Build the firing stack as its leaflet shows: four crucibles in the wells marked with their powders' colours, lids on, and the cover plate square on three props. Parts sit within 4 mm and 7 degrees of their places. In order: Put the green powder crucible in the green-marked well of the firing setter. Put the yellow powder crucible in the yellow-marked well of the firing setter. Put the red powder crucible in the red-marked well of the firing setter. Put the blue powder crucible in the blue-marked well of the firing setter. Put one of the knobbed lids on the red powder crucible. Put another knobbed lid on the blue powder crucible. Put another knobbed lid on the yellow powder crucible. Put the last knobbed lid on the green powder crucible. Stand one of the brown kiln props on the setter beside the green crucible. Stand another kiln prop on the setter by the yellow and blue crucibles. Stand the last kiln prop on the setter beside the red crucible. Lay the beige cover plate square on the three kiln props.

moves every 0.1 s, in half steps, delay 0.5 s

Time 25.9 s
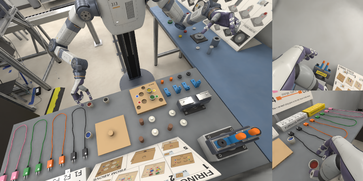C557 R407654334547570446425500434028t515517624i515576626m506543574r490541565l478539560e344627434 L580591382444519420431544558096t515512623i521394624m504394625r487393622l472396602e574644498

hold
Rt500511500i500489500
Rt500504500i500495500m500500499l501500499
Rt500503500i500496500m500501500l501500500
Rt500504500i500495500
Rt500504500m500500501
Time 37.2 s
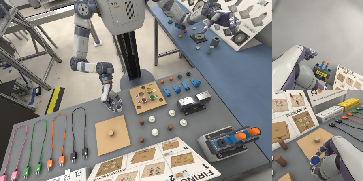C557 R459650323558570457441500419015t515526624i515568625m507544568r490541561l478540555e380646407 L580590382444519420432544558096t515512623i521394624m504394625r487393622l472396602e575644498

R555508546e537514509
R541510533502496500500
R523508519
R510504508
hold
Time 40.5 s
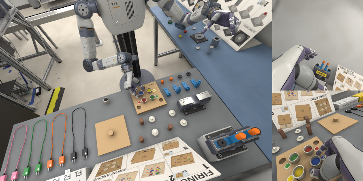C557 R488655347562570464450500413024t515520624i515574625m507544572r491540564l478540557e398655412 L580590382444519420432544558096t515512623i521394624m504394625r487393622l472396602e574644498

R574502427499478494500e543470456
R569504431499480494500e542470461
R562504437497482495500e541470465
R553502447497486497500e536474472
R542504461500492498500e531480478
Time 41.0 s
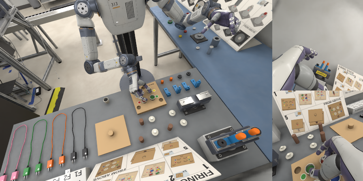C557 R500649335567568471461500408024t515519624i515574625m507543574r490540566l479540559e405650403 L580590382444519420431544558096t515512623i521394624m504394625r487393622l472396602e575644498

R527502475500496498500
R514502488
hold
hold
hold
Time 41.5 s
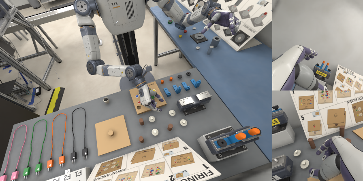C557 R515649320574565481475500403024t515519624i515574625m507543574r490540566l479539559e415643393 L580591382444519420431544558096t515512623i521394624m504394625r487393622l472396602e574644498

R525510494t500505500i500496500
R550520487
R560536485t500505500i500496500
R547546488t500504500i500496500
R525546494t500503499m500500499r500500499
R510536498500500500500t500502500i500497500m499500500r501500500
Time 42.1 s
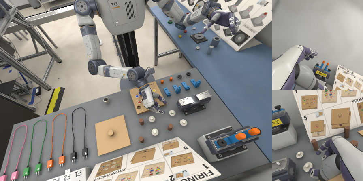C557 R518650318574564482476500403024t515519624i515574625m507543574r490540566l479539559e418641391 L580590382444519420432544558096t515512623i521394624m504394625r487393622l472396602e575645498

R500522500t500504499i500497499m500500499r500500499
Rt500498500i499500500m500500501r500500501
Rt500502499i500496499m500500499r500500499l500500499
Rt500502500m500500497r500500497l500500498
Rl500500497
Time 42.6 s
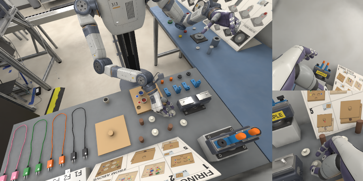C557 R529658315574565482476500403015t515526624i515568625m507543574r490540566l479539559e429640392 L581591382444519420431544558096t515512623i521394624m504394625r487393622l472396602e575645498

Rt500502501i500498501m500500502r500500501l500500501
Rt500502501r500500503
Rt499503501i500498501
Rt500504500i501495500
Rt500506500i501495500
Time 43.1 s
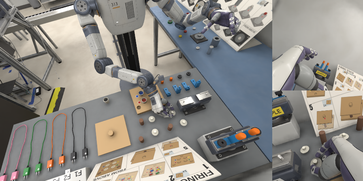C557 R529661315574565482476500403010t515529623i515564624m506543572r490540565l479539558e430641393 L580590382444519420432544558096t515512623i521394624m504394625r487393622l472396602e575645498

Rt500500499i501495500
Rt500505499i500496499m500500499r500500499
Ri500496498m500500497r500500497l501500498
R498490500t500507499
R495474503i501496499m500500497r500500497l501500497
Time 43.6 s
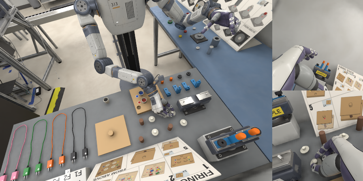C557 R529661315574565482476500403005t515532625i516561626m506543574r490540566l478539559e430641393 L580590382444519420432544558096t515512623i521394624m504394625r487393622l472396602e575645498

R478458510500502500500m500500497e473498492
R454452524t501504499r500501498l500501498e450506496
R429454537500504500500m500500498e429516506
R412460545500506500500
R403466549500506500500
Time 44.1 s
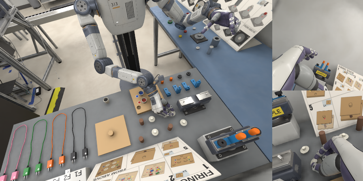C557 R529660315574565482476500403002t515535625i516559625m506543572r490540564l479539558e429641393 L580590382444519420431544558096t515512623i521394624m504394625r487393622l472396602e575645498

R401474550500506500500
R408482546500506500500e416516527
R416492542e422512526
R432504534502504500500e435508527
R453518524
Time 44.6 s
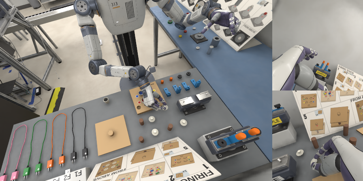C557 R516650321573565479473500404002t515535625i516559626m507544569r490541561l479540555e417643394 L580590382444519420432544558096t515512623i521394624m504394625r487393622l472396602e575644498

R474520513500502500500
R491514504
R498506500
hold
hold
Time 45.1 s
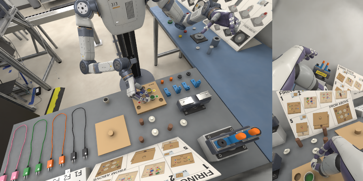C557 R495646332573564476469500405002t515535625i516559626m507544569r490541561l479540555e398647400 L580590382444519420432544558096t515512623i521394624m504394625r487393622l472396602e575644498

R499504504
R500508506
R499512504
R500514500
R500514500
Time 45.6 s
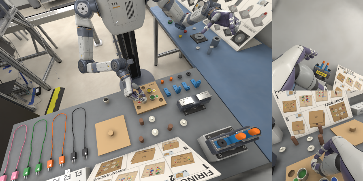C557 R491649334572564475468500405002t515535625i516559626m507544569r490541561l479540555e394648403 L580590382444519420432544558096t515512623i521394624m504394625r487393622l472396602e574644498

R500510500
hold
hold
R500500500
hold
